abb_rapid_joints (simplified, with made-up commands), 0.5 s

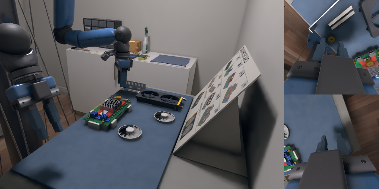R joints 12 -20 127 0 -79 0, 401 -285 969, 46 -10 -89, -21 -98 0, 28. L joints 2 -17 118 0 -102 40, 330 225 913, 0 0 -100, 67 -74 0, 35. Torso joints 802. Base. Camera 738 -577 1253, -32 86 -41, 93 37 6
T_ROB_R: MoveAbsJ [12.3,-20.2,126.6,0.1,-78.6,-0.3], v10, fine, tool0;
T_ROB_R: g_MoveTo 28.4;
T_ROB_L: MoveAbsJ [2.2,-16.6,118.3,0.1,-101.8,40.1], v10, fine, tool0;
T_ROB_L: g_MoveTo 34.9;
Set_torso [802.0];
Set_base [0.0,0.0,0.0];

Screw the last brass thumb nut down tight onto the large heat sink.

T_ROB_L: MoveAbsJ [2.4,-16.8,113.6,0.1,-96.9,39.8], v60, fine, tool0;
Set_base [-0.1,0.0,0.0];
